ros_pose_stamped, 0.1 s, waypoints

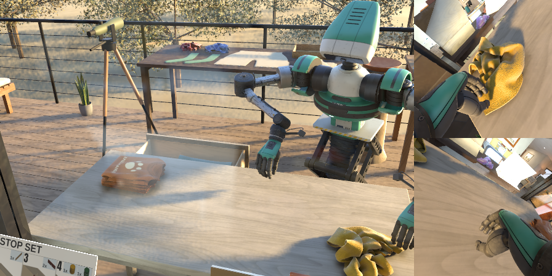R 535 -97 865, 7 6 -100, 100 1 7, 24, tips 15 27 124, 21 67 125, 4 66 125, -13 66 122, -28 69 109. L 596 426 830, 8 -7 -99, -99 12 -9, 15, tips 15 -34 124, 22 -63 126, 3 -64 125, -13 -67 123, -28 -67 110. Base. Camera 1762 599 1733, -68 -58 -45, -63 77 -4
right_pose: {position: {x: 0.5352, y: -0.0971, z: 0.8655}, orientation: {x: 0.701, y: 0.711, z: 0.044, w: 0.004}}
right_gripper: {position: 0.0240}
right_thumb: {thumb_x: 0.0151, thumb_y: 0.0275, thumb_z: 0.1241}
right_index: {index_x: 0.0209, index_y: 0.0669, index_z: 0.1249}
right_middle: {middle_x: 0.0042, middle_y: 0.0662, middle_z: 0.1247}
right_ring: {ring_x: -0.0127, ring_y: 0.0664, ring_z: 0.1217}
right_little: {little_x: -0.0277, little_y: 0.0692, little_z: 0.1095}
left_pose: {position: {x: 0.5957, y: 0.4264, z: 0.8298}, orientation: {x: -0.662, y: 0.747, z: -0.052, w: 0.009}}
left_gripper: {position: 0.0146}
left_thumb: {thumb_x: 0.0151, thumb_y: -0.0341, thumb_z: 0.1241}
left_index: {index_x: 0.0222, index_y: -0.0634, index_z: 0.1255}
left_middle: {middle_x: 0.0029, middle_y: -0.0640, middle_z: 0.1251}
left_ring: {ring_x: -0.0133, ring_y: -0.0670, ring_z: 0.1227}
left_little: {little_x: -0.0281, little_y: -0.0670, little_z: 0.1099}
base: {forward: 0.0000, left: 0.0000, turn_left: 0.000}

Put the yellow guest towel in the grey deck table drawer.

right_pose: {position: {x: 0.5353, y: -0.0965, z: 0.8660}, orientation: {x: 0.701, y: 0.712, z: 0.048, w: 0.008}}
right_gripper: {position: 0.0253}
right_thumb: {thumb_x: 0.0150, thumb_y: 0.0275, thumb_z: 0.1241}
right_little: {little_x: -0.0276, little_y: 0.0692, little_z: 0.1095}
left_pose: {position: {x: 0.5904, y: 0.4282, z: 0.8333}, orientation: {x: -0.660, y: 0.746, z: -0.081, w: 0.032}}
left_gripper: {position: 0.0298}
left_thumb: {thumb_x: 0.0149, thumb_y: -0.0245, thumb_z: 0.1247}
left_index: {index_x: 0.0212, index_y: -0.0694, index_z: 0.1256}
left_middle: {middle_x: 0.0037, middle_y: -0.0690, middle_z: 0.1254}
left_ring: {ring_x: -0.0126, ring_y: -0.0700, ring_z: 0.1219}
left_little: {little_x: -0.0271, little_y: -0.0720, little_z: 0.1089}
base: {forward: 0.0000, left: -0.0007, turn_left: 0.000}
